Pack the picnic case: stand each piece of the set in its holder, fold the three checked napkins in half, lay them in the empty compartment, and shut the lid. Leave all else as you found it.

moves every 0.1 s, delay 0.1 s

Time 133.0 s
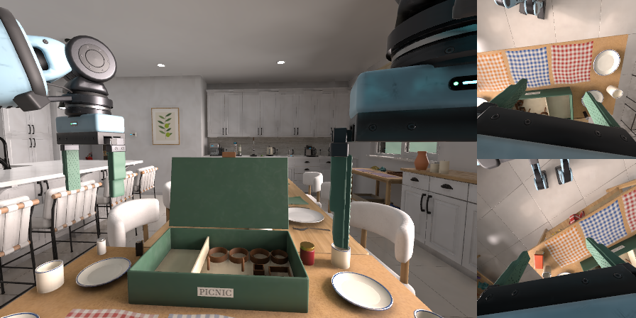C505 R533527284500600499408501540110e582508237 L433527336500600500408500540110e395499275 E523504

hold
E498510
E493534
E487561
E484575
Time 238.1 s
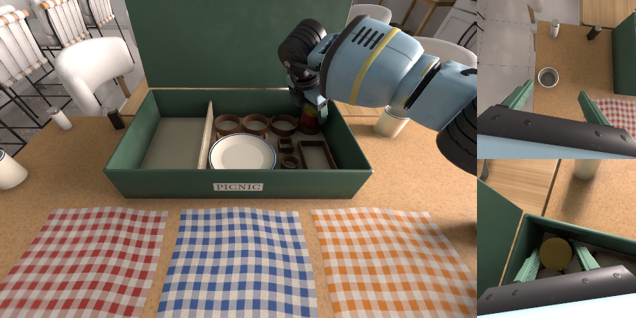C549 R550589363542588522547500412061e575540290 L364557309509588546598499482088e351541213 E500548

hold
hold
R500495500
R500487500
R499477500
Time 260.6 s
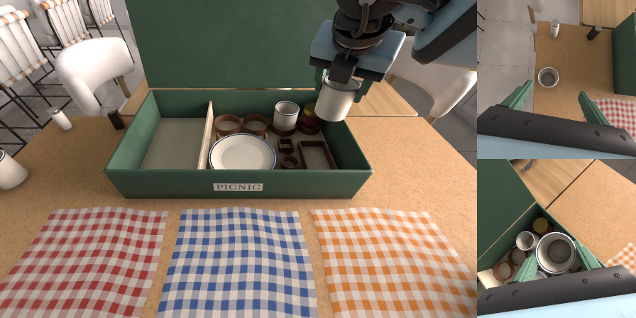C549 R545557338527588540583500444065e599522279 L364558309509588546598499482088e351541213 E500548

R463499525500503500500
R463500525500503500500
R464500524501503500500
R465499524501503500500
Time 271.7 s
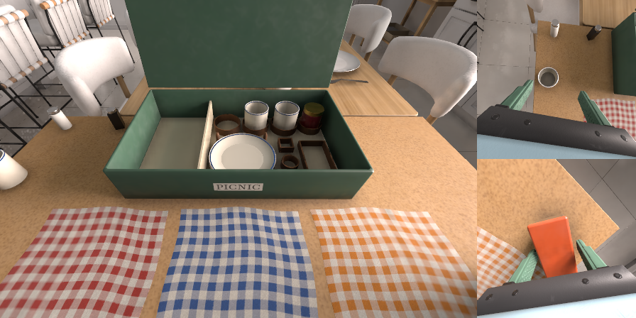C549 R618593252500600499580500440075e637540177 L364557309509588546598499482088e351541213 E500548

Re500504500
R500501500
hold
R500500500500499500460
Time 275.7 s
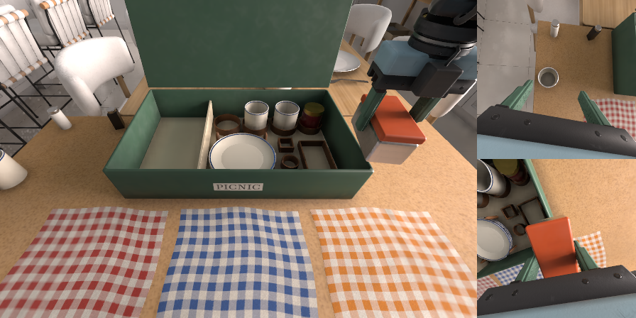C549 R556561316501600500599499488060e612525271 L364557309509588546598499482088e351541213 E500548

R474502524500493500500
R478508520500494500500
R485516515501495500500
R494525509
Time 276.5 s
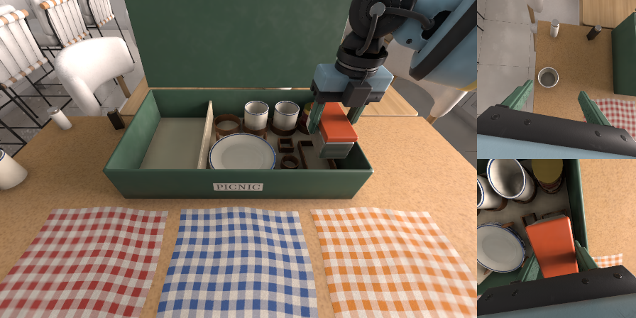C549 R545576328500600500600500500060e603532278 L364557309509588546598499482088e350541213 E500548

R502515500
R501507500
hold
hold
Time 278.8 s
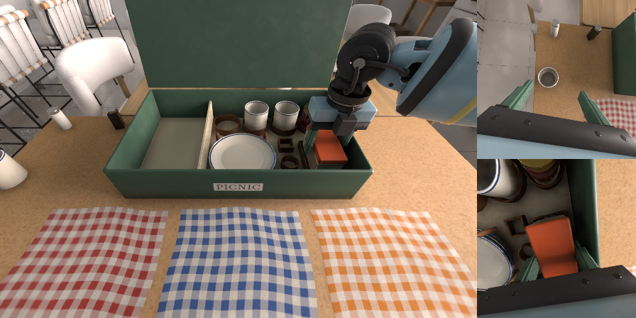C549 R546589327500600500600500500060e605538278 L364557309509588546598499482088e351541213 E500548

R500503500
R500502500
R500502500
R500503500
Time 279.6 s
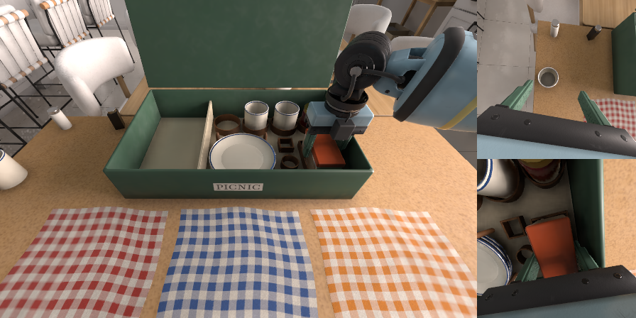C549 R546592327500600500600500500060e606539278 L364557309509588546598499482088e351541213 E500548

R500502500
R500499500
hold
hold
hold
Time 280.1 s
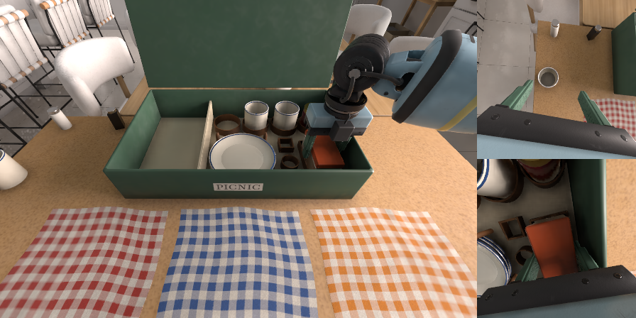C549 R546593327500600500600500500060e606540278 L364557309509588546598499482088e351541213 E500548

hold
hold
R500500500500500500510
R499500500500500500506
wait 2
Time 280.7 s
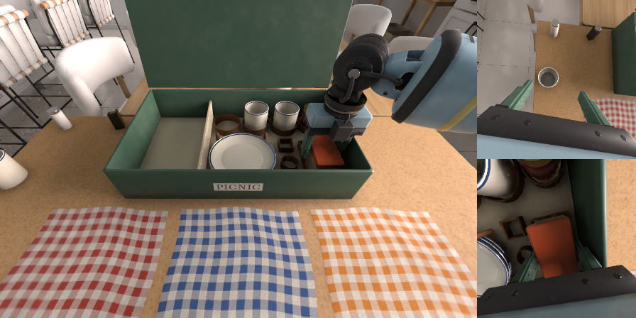C549 R546593328500600500600500500066e605540278 L364557309509588546598499482088e351541213 E500548

hold
R500494499
R499484499
R499473500
R499463500
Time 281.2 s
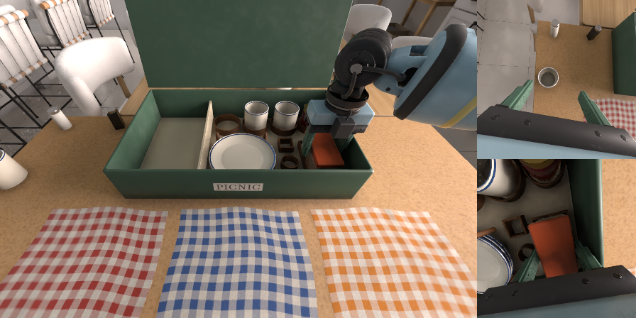C549 R546590327500600500600500500066e605538278 L364557309509588546598499482088e351541213 E500548

R499459499
R499458499
R503465498499498500500
R509473496499495500497
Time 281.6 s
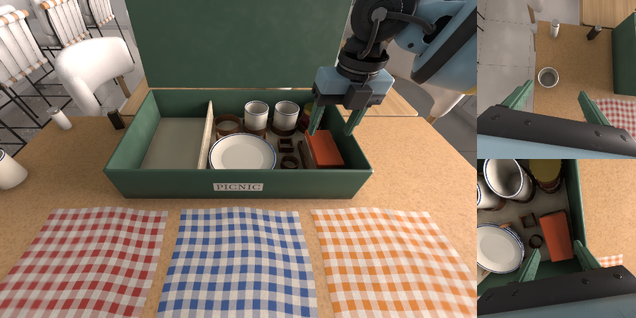C549 R545573327500600500600500500066e604531278 L364557309509588546598499482088e351541213 E500548

R516482494500491500500
R522489491500486500500
R524496490500484500500
R525498490500484499500e519500485
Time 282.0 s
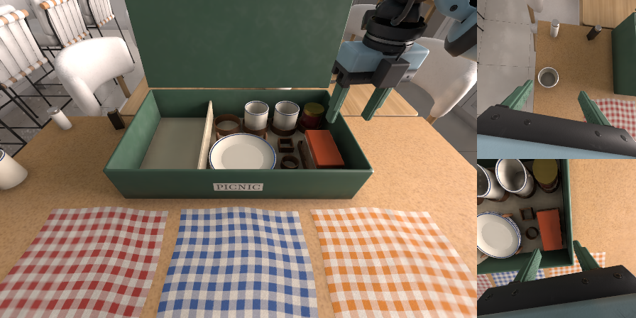C549 R552564325500600500599500514063e608528275 L364557309509588546598499482088e351541213 E500548

R526498489500485499500e519498484
R526497489500485500496
R526497489500484500500
R526498489500484500500
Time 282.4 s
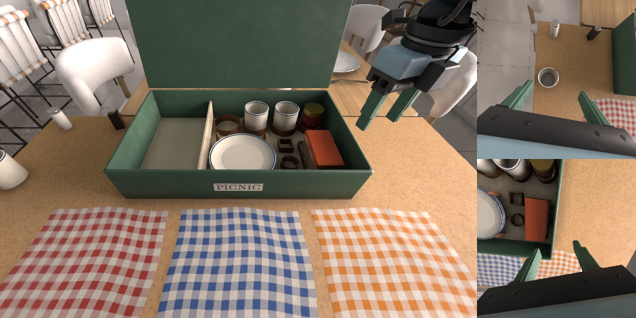C549 R563563320500600500593499537059e616528268 L364558309509588546598499482088e351541213 E500548

R526498489500484500500e517499481
R527498489500484500497
R526497489500484500500
R526497490500484499500
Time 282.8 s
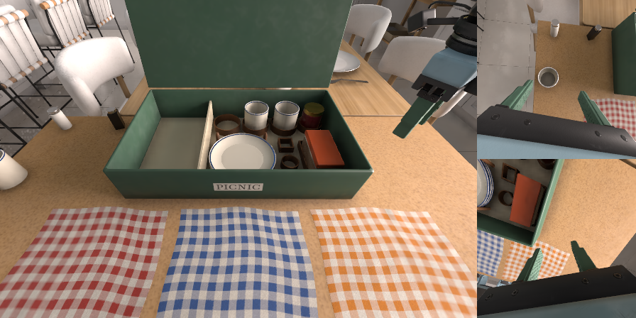C549 R575561315500600500581500559056e624529259 L364557309509588546598499482088e351541213 E500548

R526498490500485499500
R526497489500485500497
R526497489499484500500
R526498489499484500500
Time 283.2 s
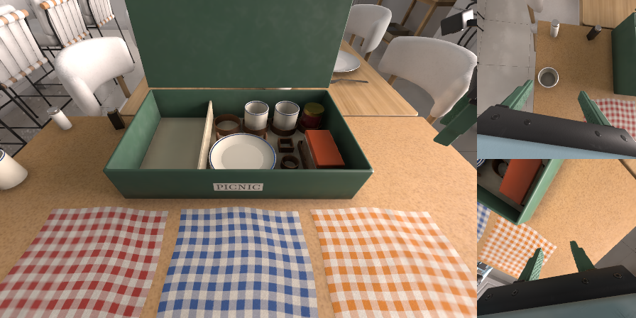C549 R588560310500600500562500579053e631531250 L364557309509588546598499482088e351541213 E500548

R526498489500484500500
R526497489500484499500
R525498490500485499500
R522498491500487500497
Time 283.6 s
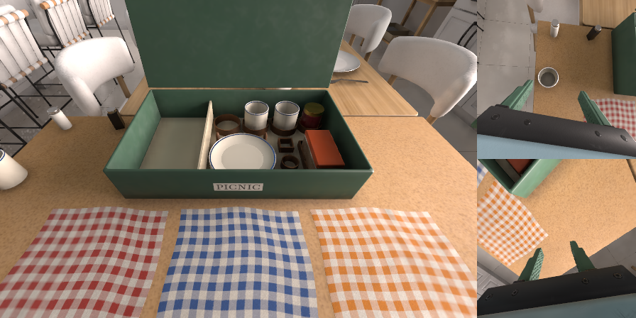C549 R598559305500600500543500590053e635533244 L364557309509588546598499482088e351541213 E500548

R518498492500489500500
R513499495500492500500
R508500497500496500500
hold
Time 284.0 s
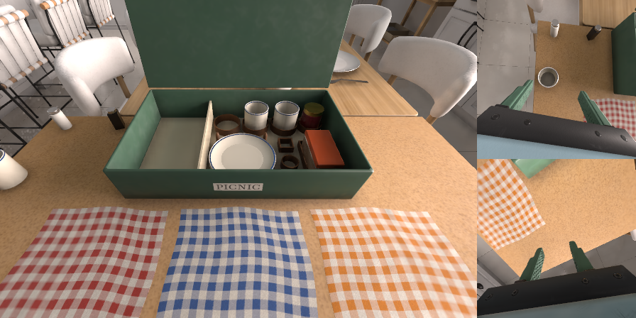C549 R606558302500600500527500596050e637534238 L364557309509588546598499482088e351541213 E500548

hold
L500501501
L499506504500501500500
L497511508500502500497
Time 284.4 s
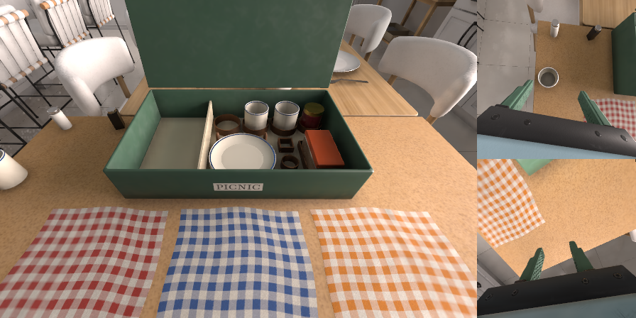C549 R607558302500600500527500596050e638534238 L364558309509588546598499482088e351541213 E500548

L496517513501503500500
L495522517501503500497
L494524518501504500500
L495524516502504500500
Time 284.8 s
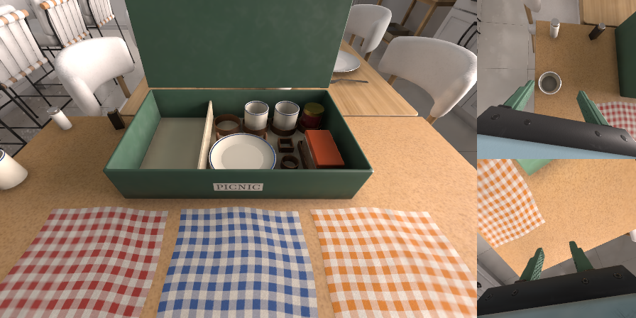C549 R607558302500600500527500596050e638534238 L363565315511588546597499478084e351541216 E500548

L497524510
L499522504
L499517501
L500512500
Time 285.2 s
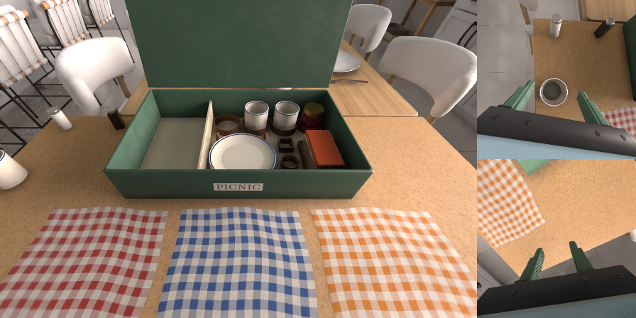C549 R607558302500600500527500596050e638534238 L361575319513587547597500474084e351541217 E500548

L500506500
hold
hold
hold
L500506499
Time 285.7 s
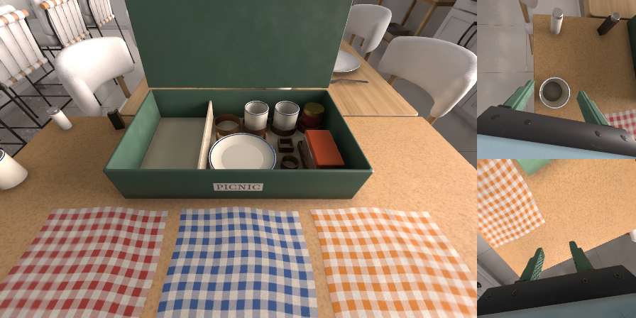C549 R607558302500600500527500596050e638534238 L361579319513587547597500474084e351542217 E500548

L500512499
L500514499
L500514500
L500513500
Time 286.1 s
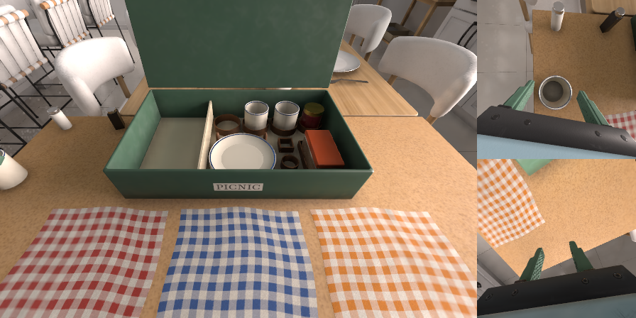C549 R607558302500600500527500596050e638534238 L361583319513587547597500474084e351542216 E500548

L500511500
L500509499
L500506500
hold
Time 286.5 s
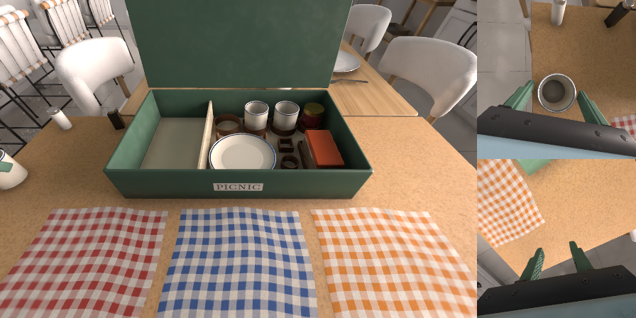C549 R607558302500600500527500596050e638534238 L361588319513587547597500474084e351543215 E500548

L500501500
L500500500500500500460
L500500500500500500460
L500500500500500500460
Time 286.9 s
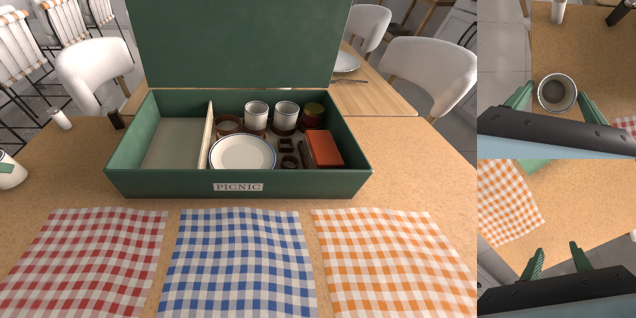C549 R607558302500600500527500596050e638534238 L361588319513587547597500474077e351543215 E500548

L500500500500500500460
L500500500500500500490
L500500500500500500490
L500500500500500500490
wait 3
L500490500
L500478500
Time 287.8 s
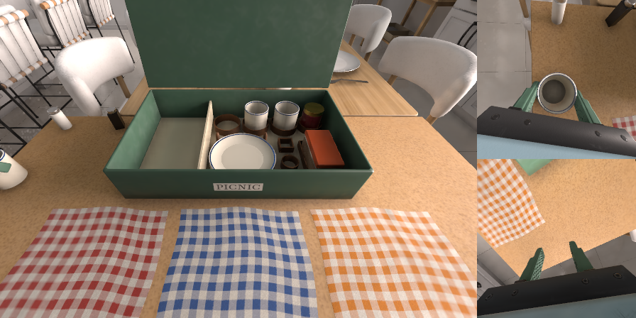C549 R607558302500600500527500596050e638534238 L361588319513587547597500474065e351543215 E500548

L500466500
L501459500
L501457500
L501457501
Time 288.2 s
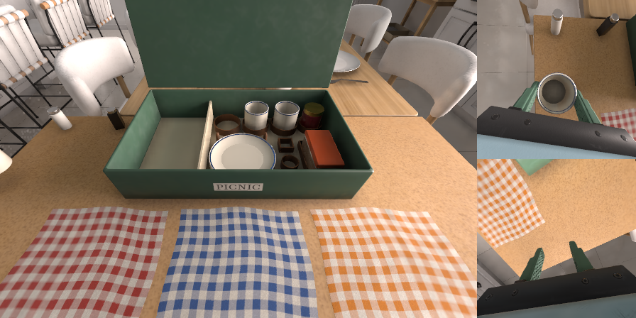C549 R607558302500600500527500596050e638534238 L361575319513587547597500474065e351542217 E500548

L506463503
L513469505499501501500
L521479508500503501500e504490515
L529487510500505500500e504491514
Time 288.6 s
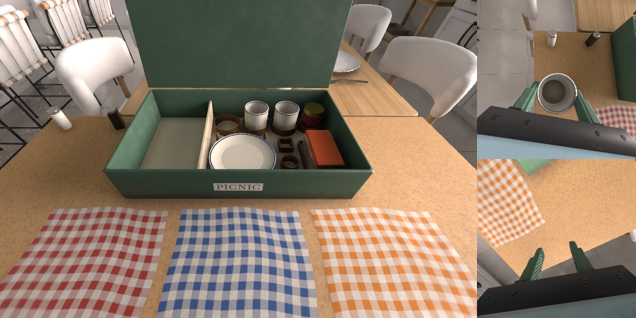C549 R607558302500600500527500596050e638534238 L364558320513588547596500474065e352539222 E500548

L536493513500506500500e505492517
L539498514500506500500e505493518
L542499515500506499500e506493519
L542500515500506499500e508491523
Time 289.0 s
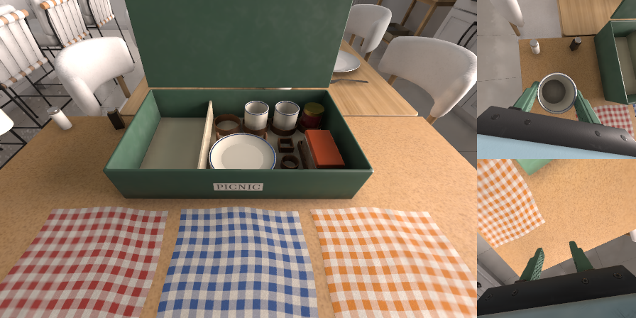C549 R607558302500600500527500596050e638534238 L379555325516588546594500466065e354535229 E500548

L541500515500506500500
L542499515501506500500
L542500514501506500500
L541500514500506500500
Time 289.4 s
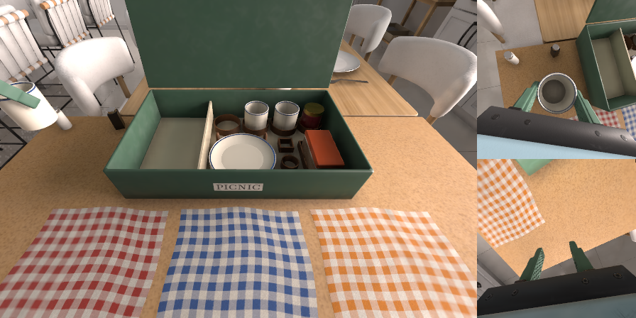C549 R607558302500600500527500596050e637534238 L398555332521587544590500457065e358531240 E500548

L541500515500506500500
L541500515500506500500e516491525
L541499515500506500500e518489525
L541499515500505500500
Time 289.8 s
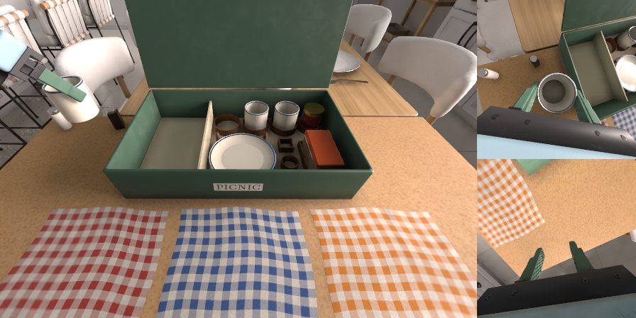C549 R607558302500600500527500596050e638534238 L417555338525588541586500449065e364528252 E500548

L541500514500505500500
L541500514501506500500
L541499515501506500500
L541499515500506500500
